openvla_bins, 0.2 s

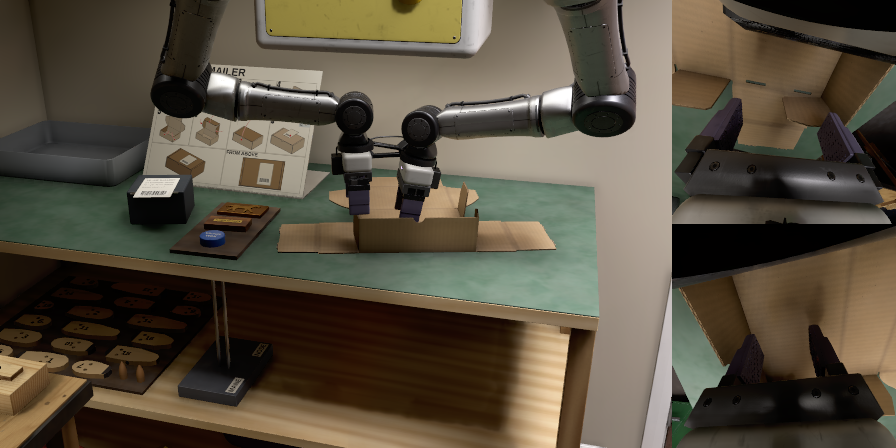R 140 -26 1517, -16 91 38, -4 -39 92, 57. L 42 -48 1519, 4 93 36, 5 36 -93, 93. Base. Camera 1468, -1 -92 -39

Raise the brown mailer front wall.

123 118 97 129 124 134 123 128 128 128 128 128 128 255 128 128 128
